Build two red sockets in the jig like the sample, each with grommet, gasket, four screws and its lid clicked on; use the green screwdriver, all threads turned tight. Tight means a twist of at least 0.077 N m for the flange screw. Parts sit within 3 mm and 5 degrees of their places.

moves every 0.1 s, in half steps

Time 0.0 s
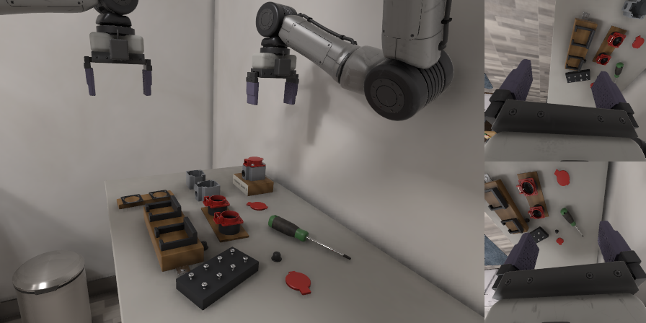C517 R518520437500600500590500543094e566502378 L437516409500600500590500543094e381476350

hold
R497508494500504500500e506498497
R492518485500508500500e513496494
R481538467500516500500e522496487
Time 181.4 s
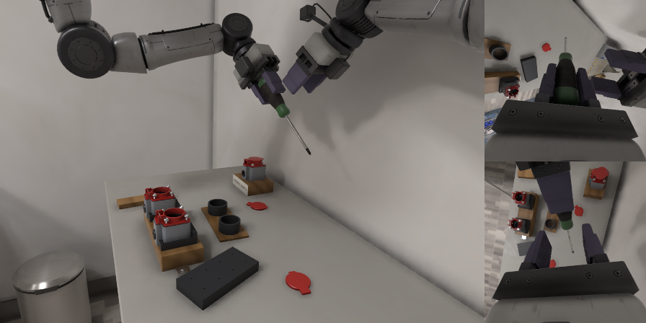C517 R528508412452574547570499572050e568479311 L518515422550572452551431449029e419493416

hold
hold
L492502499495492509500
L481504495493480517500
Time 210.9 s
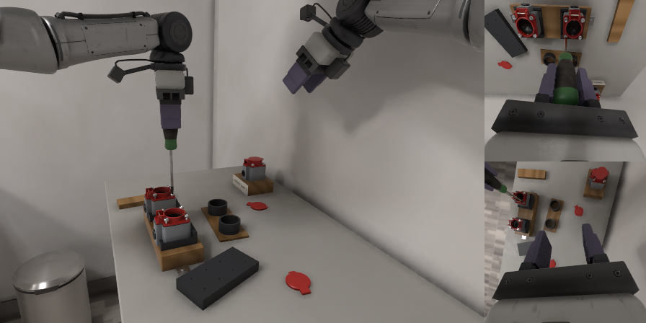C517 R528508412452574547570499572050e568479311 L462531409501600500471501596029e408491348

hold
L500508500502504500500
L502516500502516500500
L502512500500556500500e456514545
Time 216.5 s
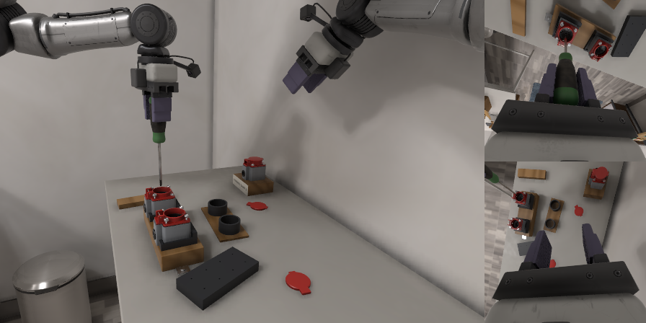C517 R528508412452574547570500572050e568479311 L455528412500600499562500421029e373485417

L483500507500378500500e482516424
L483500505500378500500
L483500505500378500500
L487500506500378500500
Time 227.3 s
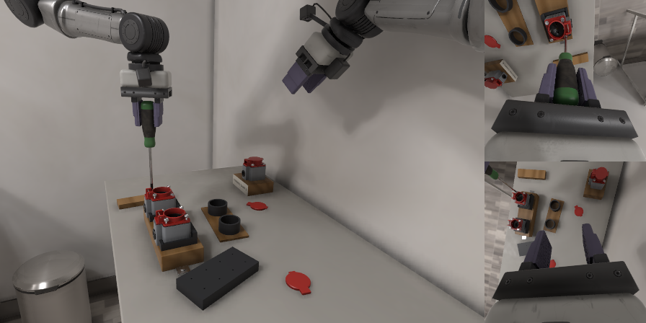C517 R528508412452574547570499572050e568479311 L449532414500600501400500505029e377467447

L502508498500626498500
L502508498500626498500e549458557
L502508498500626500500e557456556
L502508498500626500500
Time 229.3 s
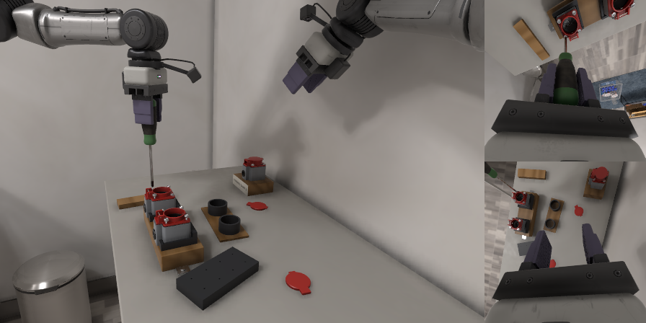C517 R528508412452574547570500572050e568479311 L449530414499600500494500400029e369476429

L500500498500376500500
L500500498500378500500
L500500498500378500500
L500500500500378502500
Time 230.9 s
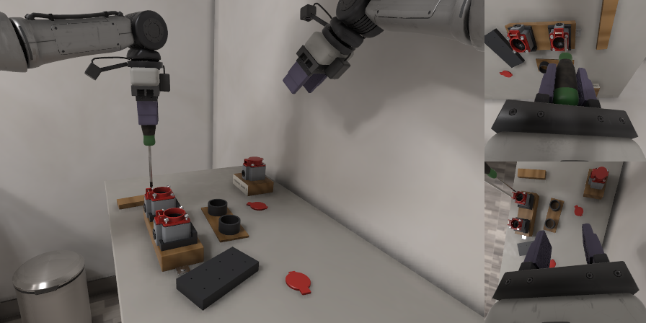C517 R528508412452574547570499572050e568479311 L449531414501600500473501596029e393492355

L500498502502484500500
L500498502
hold
L502504500500504500500
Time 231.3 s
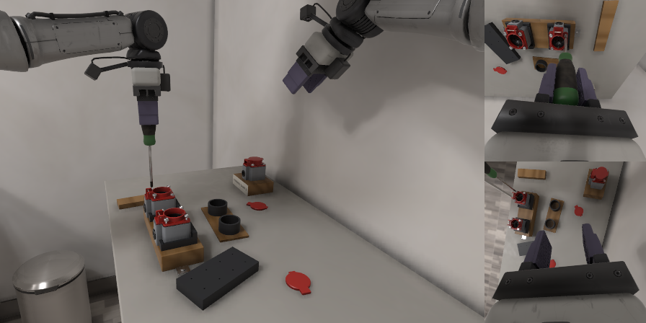C517 R528508412452574547570499572050e568479311 L449530414501600500471500596029e395491353

L500512502500508500500
L500514502500530500500e474504528
L502508500500574500500e443506563
L500508500500610498500e421504593
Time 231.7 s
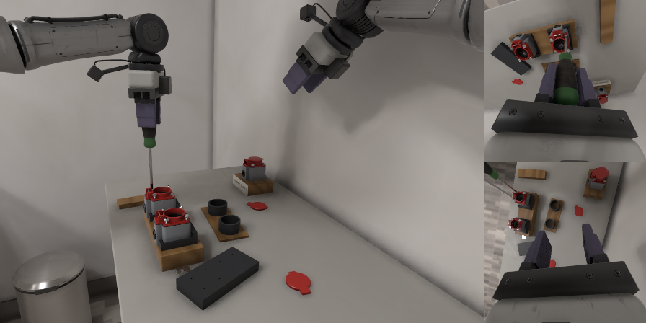C517 R528508412452574547570499572050e568479311 L449532414501600499507501600029e389492359

L500508500500624498500e421498605
L500506500502624498500e431492607
L500506500502626500500
L500506500502626500500
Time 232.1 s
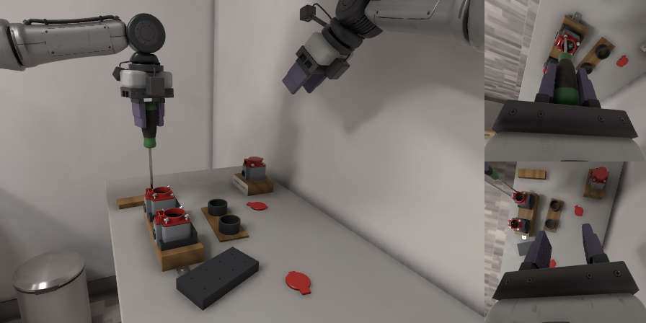C517 R528508412452574547570500572050e568479311 L449532414500600498582501557029e375491381

L500506500502626500500
L498506502500624498500e469476604
L498506502500624498500
L498506502502626498500
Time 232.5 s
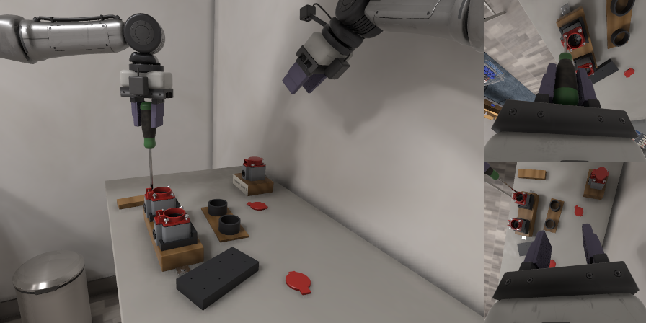C517 R528508412452574547570499572050e568479311 L449532414499600498599500483029e369487402

L500506502502626500500
L500506502502626500500
L500506502502626498500
L500506502502626498500e505468576
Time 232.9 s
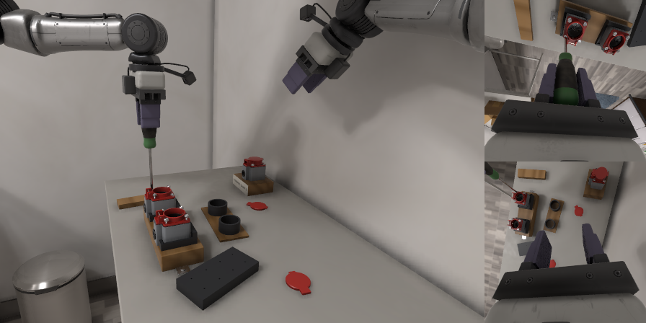C517 R528508412452574547570499572050e568479311 L449532414498600499548500412029e368481418

L502506502502626498500
L502506502502626498500
L502506502502626498500
L502506502502624498500
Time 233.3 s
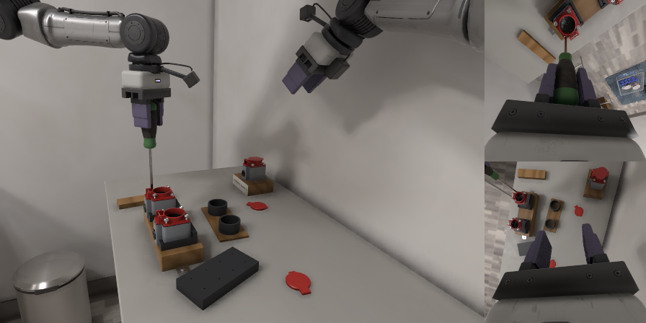C517 R528508412452574547570499572050e568479311 L449532414498600500451499413029e371475432

L502506502502626498500
L502506500502626498500e525464561
L502506500502626498500
L502506500500626498500
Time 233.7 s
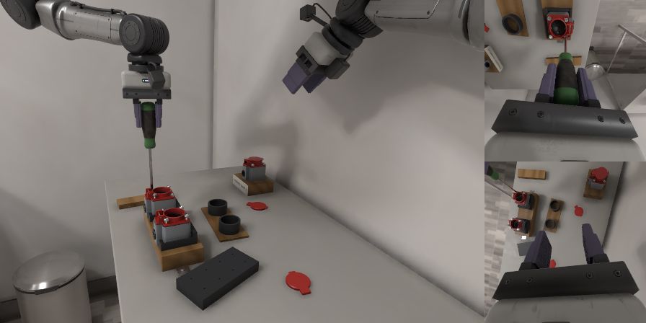C517 R528508412452574547570499572050e568479311 L449532414500600501401500484029e376468445

L502506500500626498500
L502506500500626498500
L502506498502626498500
L502506498500626498500
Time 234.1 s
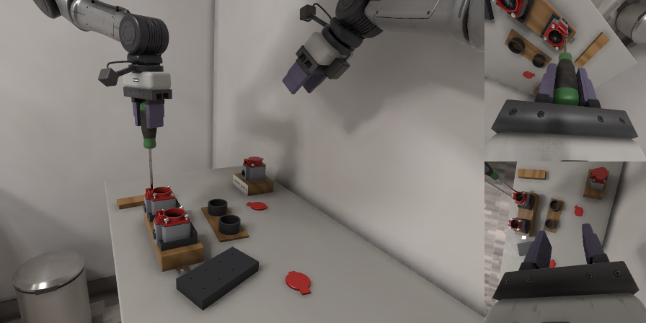C517 R528508412452574547570499572050e568479311 L449532414501600501426500567029e384460456

L502506500500624498500
L500502500500600500500
L500496500
L500490500502490500500
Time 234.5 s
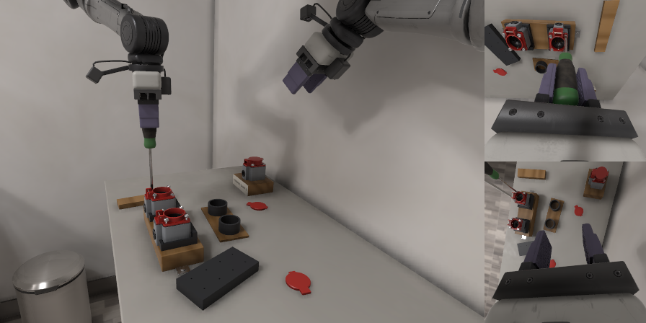C517 R528508412452574547570499572050e568479311 L450532414501600500471500596029e393453464

L500488500500430498500
L500492498500392498500
L500496498500378500500
L500500500500378500500
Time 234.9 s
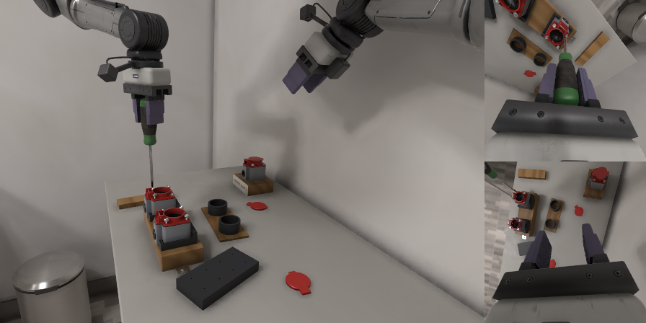C517 R528508412452574547570500572050e568479311 L450530414501600501413501549029e384459456

L498500502500376500500
L498500502500376500500
L500500500500376500500
L500502500500376500500e474534449
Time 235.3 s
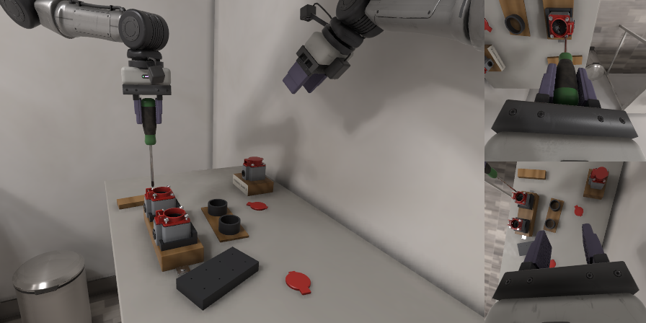C517 R528508412452574547570499572050e568479311 L449530414500600501404501473029e375467445

L498502500500376500500
L500500500500376500500
L500500498500376502500
L500500498500378500500
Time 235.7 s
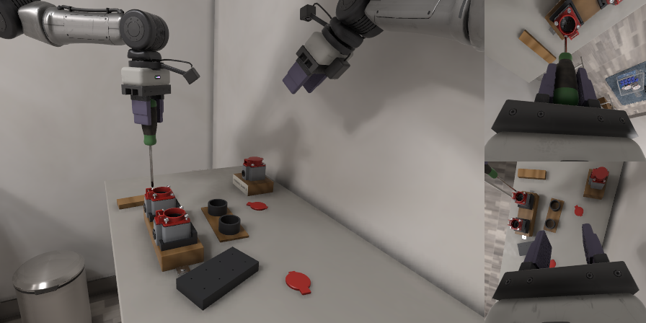C517 R528508412452574547570500572050e568479311 L449530414499600500461500408029e371474433

L500500500500378500500
L500500498500376500500
L500500500500376500500e492528434
L500500498500376500500
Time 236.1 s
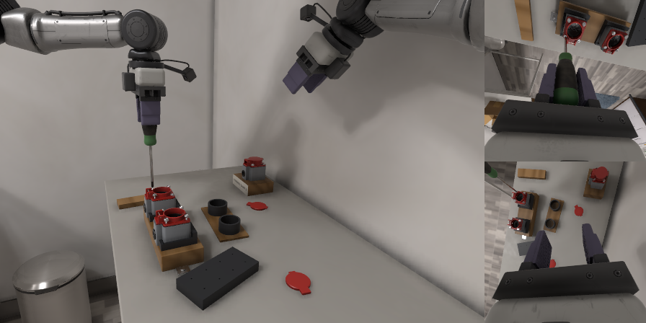C517 R528508412452574547570500572050e568479311 L449531414499600499557500418029e368481419

L500500500502376500500
L502500498500376500500
L502500498500376500500e508526420
L500500500500378500500
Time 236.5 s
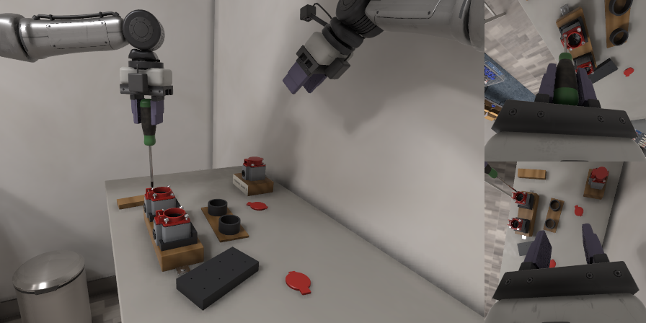C517 R528508412452574547570500572050e568479311 L449531414500600499600500494029e368486403

L502500500500378500500
L502500500500376500500
R500500500 L502500500500376502500e537518397
L502500500500376502500
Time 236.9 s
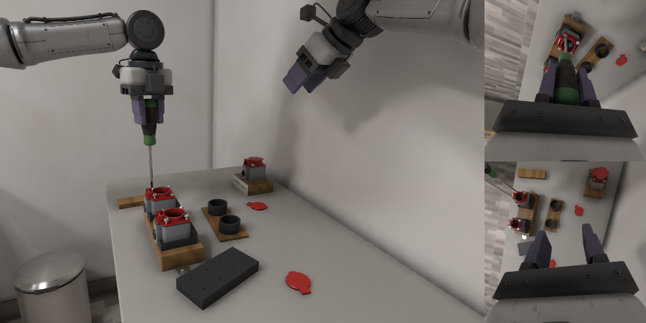C517 R528508412452574547570500572050e568479311 L449531414501600498567501574029e374491382

L502500500502378500500e555510397
L502500500502378500500
L502500502502378500500e577500397
L502500500500400500500
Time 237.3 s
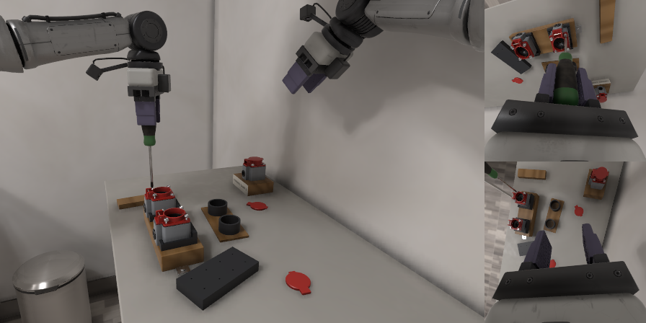C517 R528508412452574547570500572050e568479311 L449531414502600500485501599029e388492360

L502500500500446500500
L500498502
hold
hold
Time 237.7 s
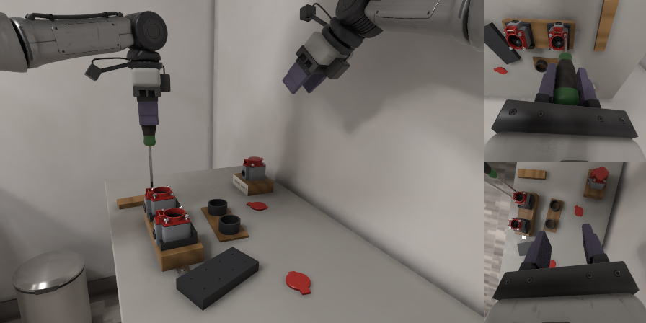C517 R528508412452574547570499572050e568479311 L449531414501600500472500596029e393492354

L502508500500504500500
L500516500500514500500
L500512500500556500500e453504548
L500506500502598500500e426504586
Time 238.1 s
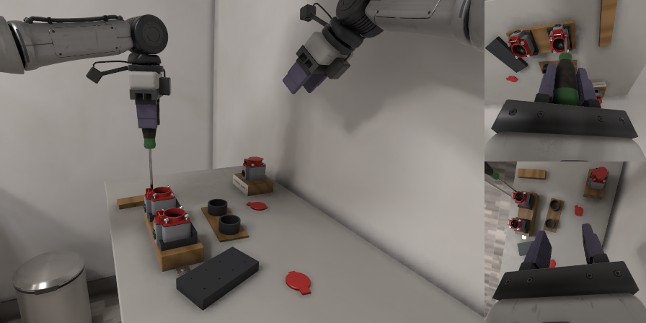C517 R528508412452574547570499572050e568479311 L449532414501600499498501600029e390492358

L500506500502620500500
L500506500502624500500
L500506502500626500500e440488612
L498506502500626498500
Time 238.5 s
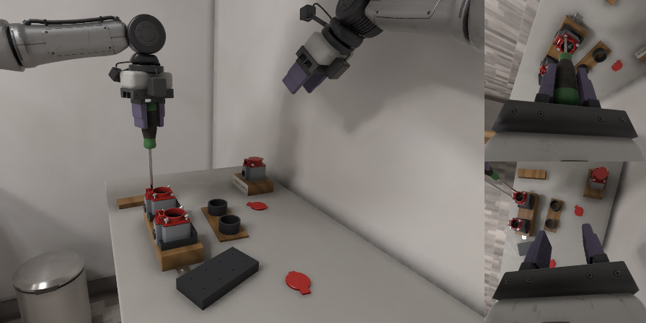C517 R528508412452574547570499572050e568479311 L449532414500600498576501565029e375491380

L498506502502626498500
L498506500502626498500
L500506502502626500500e479476600
L500506502502626500500
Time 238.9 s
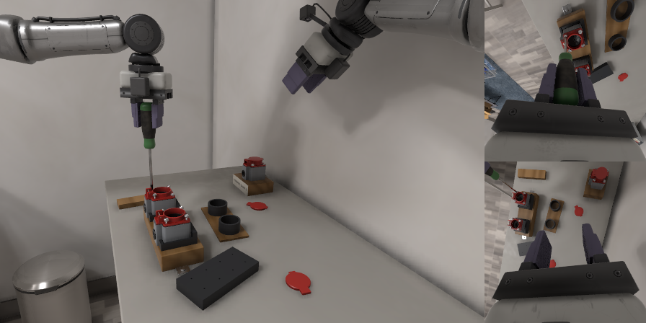C517 R528508412452574547570499572050e568479311 L449532414499600498598500481029e369487401

L500506502502626498500
L500506502502626498500
L500506502502626498500
L500506502502626498500
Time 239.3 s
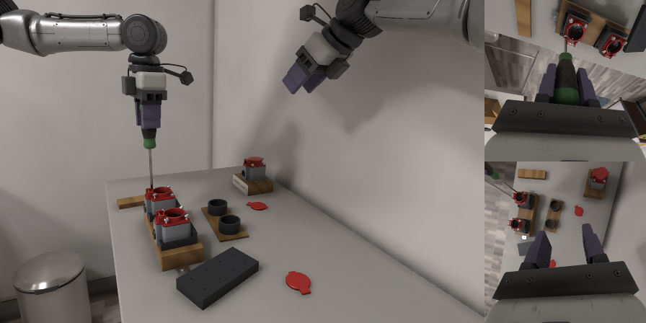C517 R528508412452574547570499572050e568479311 L449533414499600499546500411029e368481418

L500506502502626498500e511470573
L502506502502626498500
L502506502502624500500
L502506500502624498500
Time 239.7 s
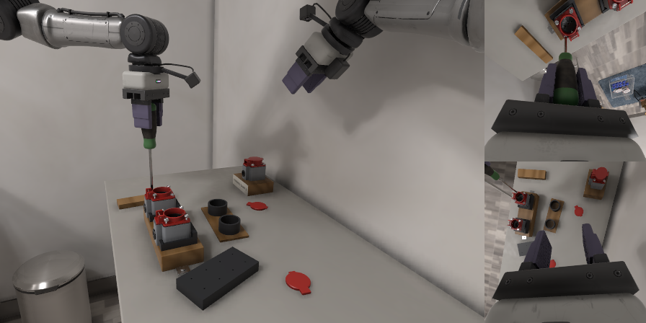C517 R528508412452574547570499572050e568479311 L449533414499600500460499408029e371475432

L502506500502626498500
L502506500500626498500e527464561
L504506499500626500500
L502506500500626500500
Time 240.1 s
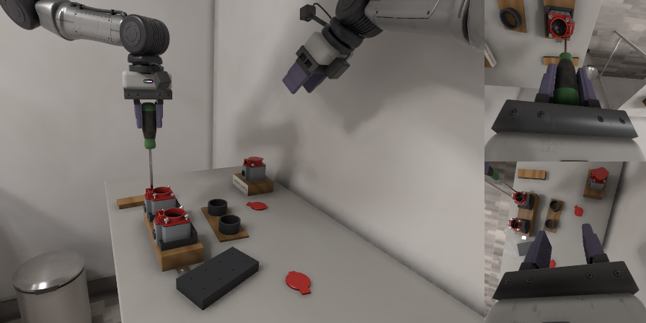C517 R528508413452574547570499572050e568479311 L449533414499600501407499464029e376468444

L502506500502626498500
L500506500500626498500
L502506500500626500500
L502506498502626500500
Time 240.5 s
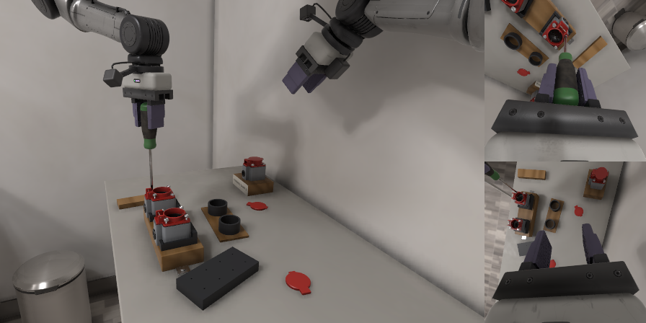C517 R528508412452574547570499572050e568479311 L449533414500600500420500560029e384460455

L500506498502626498500
L500504498500618498500
L500498500500572500500
L500492500502514500500e498500500
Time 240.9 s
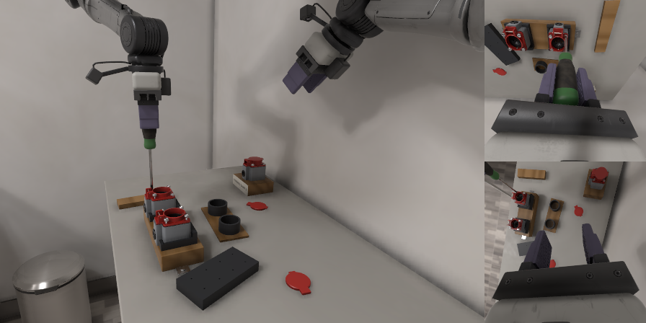C517 R528508412453574547570499572050e568479311 L449532414501600500472500596029e394452464

L500488500502450500500e455528470
L500490500500404500500e440542452
L500494500500382500500
L500500500500378500500
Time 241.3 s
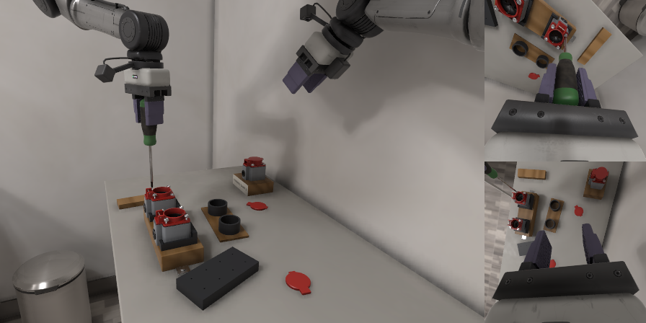C517 R528508412452574547570499572050e568479311 L449531414501600501418500557029e384459456

L498500500500376500500
L498500500500376500500
L500500500500376500500
L500502500500376500500
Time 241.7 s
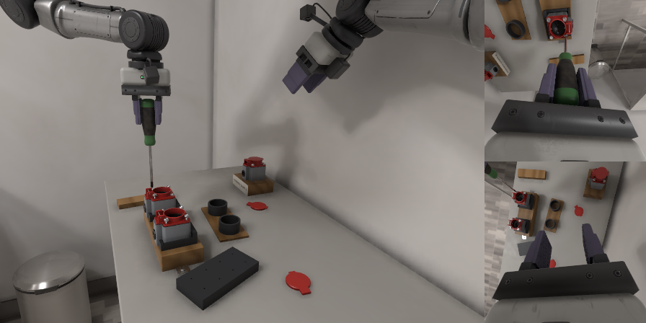C517 R528508412452574547570500572050e568479311 L449531414500600501404500471029e375468444

L500500500502376500500
L498500500502378500500
L500500500500376500500
L500500500500376500500
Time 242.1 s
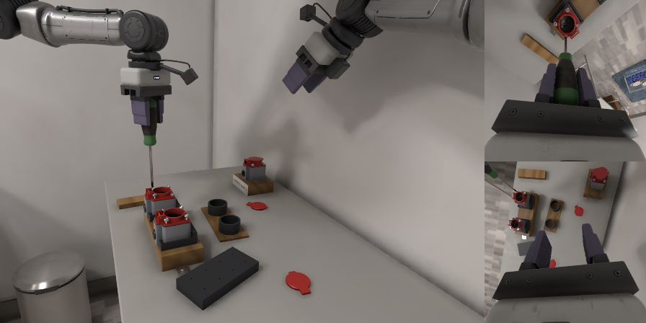C517 R528508412452574547570500572050e568479311 L449531414499600501453500412029e370475432

L500500498500380500500e487528443
L500500498500382500500e491522455
L500500500500380500500
L502500500500378500500
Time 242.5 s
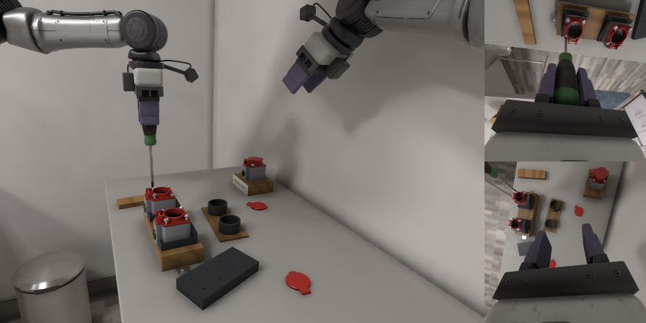C517 R528508412452574547570499572050e568479311 L449531414499600499548500412029e368480421

L500502498500376500500
L500500498502376500500e501526425
L500500498502376500500
L502500500500378500500
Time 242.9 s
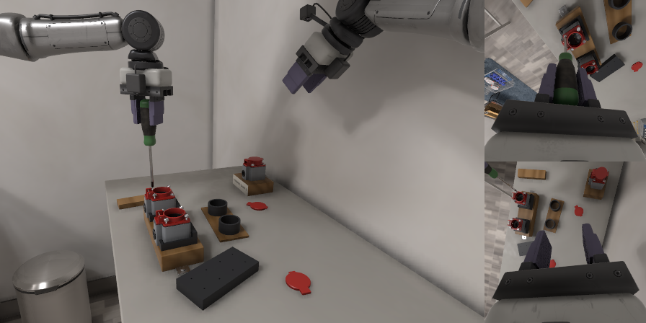C517 R528508412452574547570500572050e568479311 L449531414500600499596500472029e368486404

L502500498500378500500
L502500500500376500500e524522405
L502500500500376500500
L502500502500376500500
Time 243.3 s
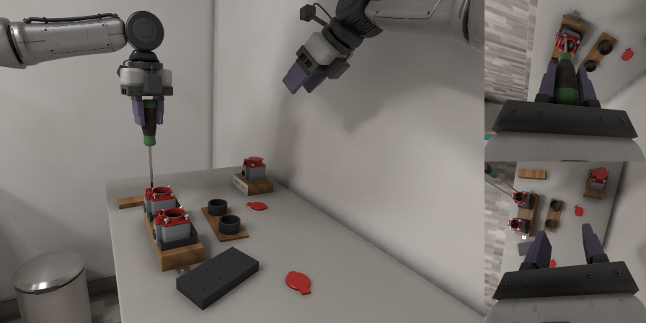C517 R528508412452574547570500572050e568479311 L449531414501600499575500566029e373491384

L502500500500378500500e563512379
L502500500502376500500
L502500500502376502500e581500391
L502500500500382502500
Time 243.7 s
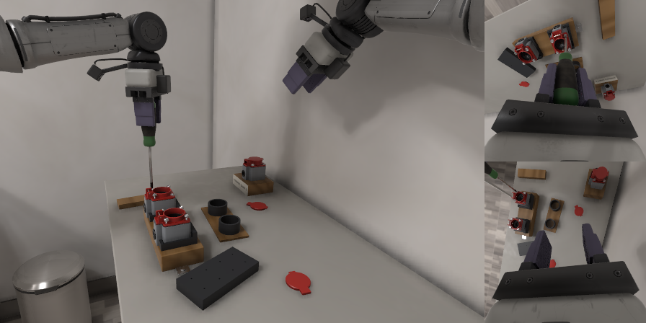C517 R528508412452574547570500572050e568479311 L449531414501600500495500600029e388492360

L500498502500422500500
hold
L500498502502496500500
hold
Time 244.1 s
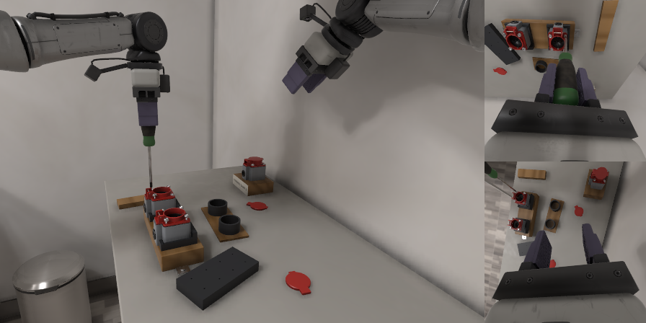C517 R528508412452574547570499572050e568479311 L449531414501600500471500596029e396491352

L502500500
L502508500500504500500
L500516502500512500500
L502512502500550500500e456506543
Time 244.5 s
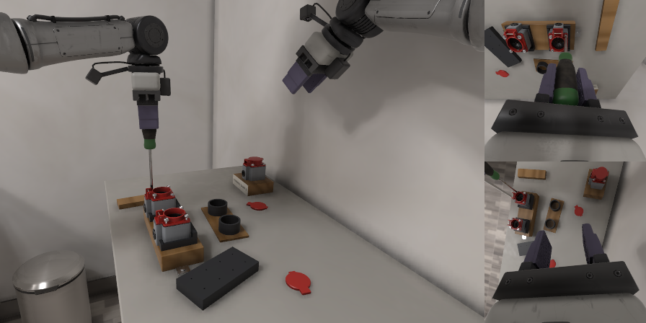C517 R528508412452574547570499572050e568479311 L449533414501600500475500597029e395491353

L500506500500594500500e425508580
L500506500500618498500
L500506500502624498500e423498605
L500506500502626500500
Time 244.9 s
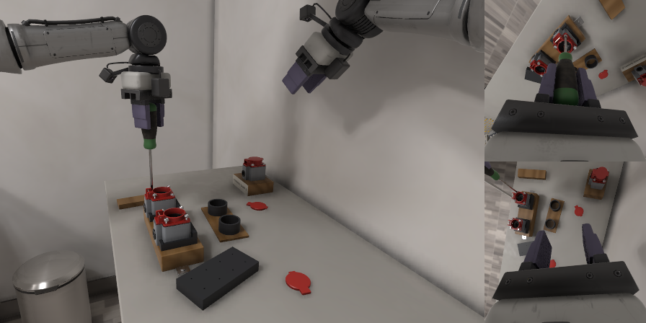C517 R528508412452574547570500572050e568479311 L449533414501600499558501582029e380492371

L500506500502626498500
L500506500502624498500e453480606
L500506500502624498500
L500506502502626498500
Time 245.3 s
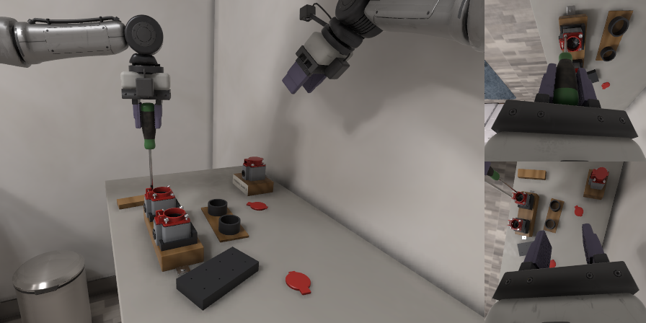C517 R528508412452574547570499572050e568479311 L449533414500600498600500506029e371489393

L500506502502626498500
L500506502502626498500
L500506502502626498500
L500506502502624498500e500472583
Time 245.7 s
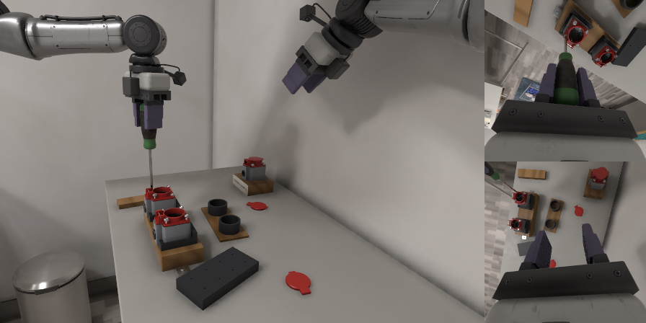C517 R528508412452574547570499572050e568479311 L449533414498600498567500426029e368484411

L502506502502624498500
L502506502502626498500
L502506500502626498500
L502506500502624498500
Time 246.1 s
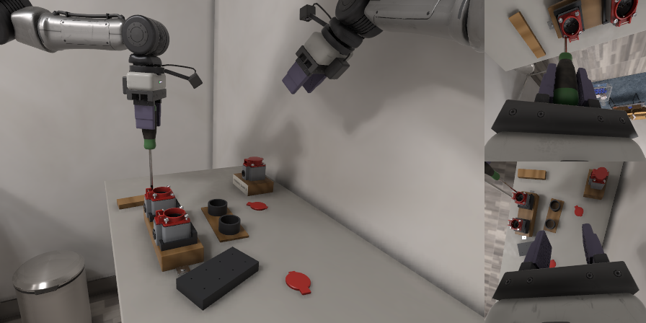C517 R528508412452574547570499572050e568479311 L449533414498600500484499401029e370478426

L502506502502624498500
L502506502502626498500e520466564
L502506500502626498500
L502506500502626498500
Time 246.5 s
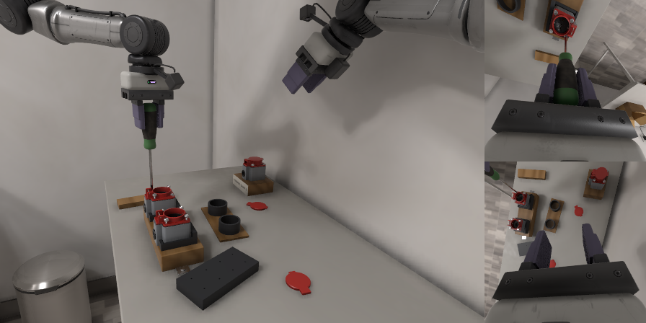C517 R528508412452574547570499572050e568479311 L449533414499600501413499450029e374471439

L502506500500620498500
L502506500500580498500
L502506500502534498500
hold
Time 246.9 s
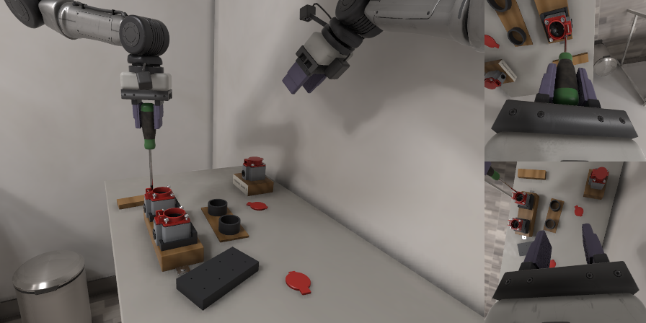C517 R528508412452574547570500572050e568479311 L449533414500600501400500494029e377467447

hold
L502506500500544498500
L502506500500588498500
L502506500500608498500
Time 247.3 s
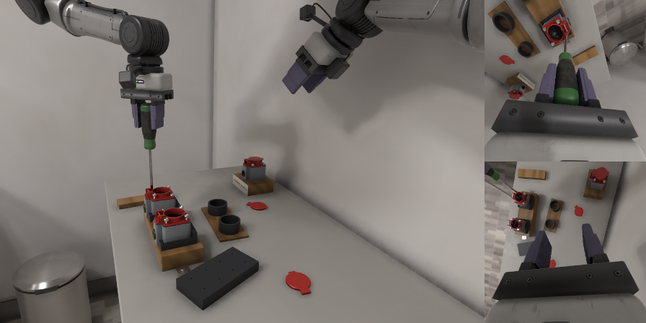C517 R528508413452574547570499572050e568479311 L449533414500600501405500532029e380464450

L502506500502604498500
L502506498502568500500
L502506500502528500500
L500506500
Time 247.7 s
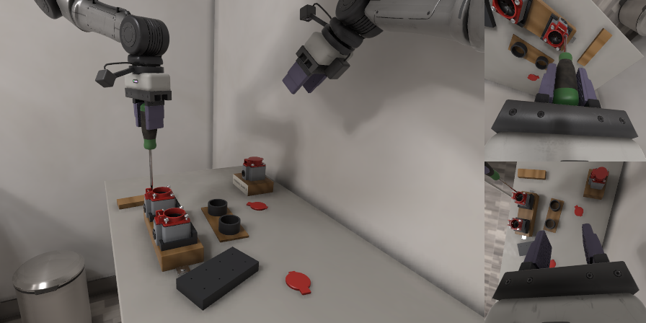C517 R528508412452574547570500572050e568479311 L450533414500600501424500566029e385460456

hold
L500504500
L500498500500496500500
L500492500500488500500
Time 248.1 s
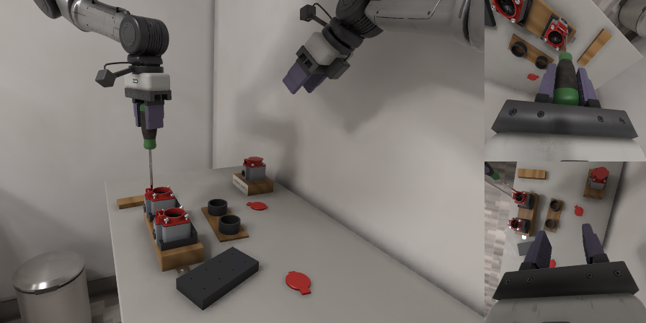C517 R528508412452574547570500572050e568479311 L449533414501600501423500564029e384460456

L500490500500476500500
L500492500500464500500
L500496500500452500500
L500496500502440500500
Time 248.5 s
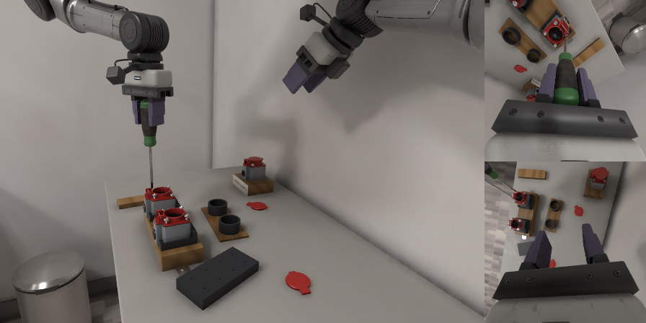C517 R528508412452574547570499572050e568479311 L449531414500600501410500544029e382462453

L500488500502416500500
L500482500500394498500e470524462
L500486500500382500500
L500494502500378500500
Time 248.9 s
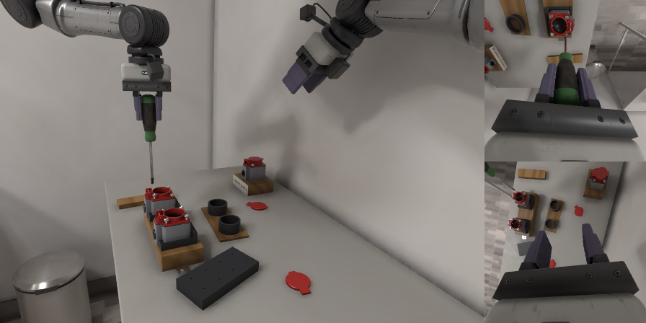C517 R528508412452574547570500572050e568479311 L449528415500600501403500475029e376467446

L504500501500378500500
L507500503500378500500
L509500505500378500500
L511500504500378500500
